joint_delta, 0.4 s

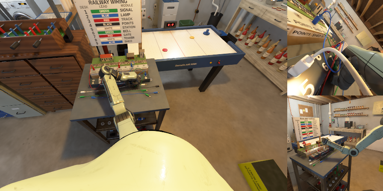R joints -37 36 75 -61 -112 63, 645 187 15, -2 -39 -92, 57 -76 31, 3, tips 22 38 129, 25 68 131, 8 53 89, -13 48 80. Torso joints 548. Base. Camera 101 15 668, 57 12 -81, 20 -98 0

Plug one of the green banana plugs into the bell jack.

R502481547517510477497t503522488i504479487m500500494r500500495 B500500500
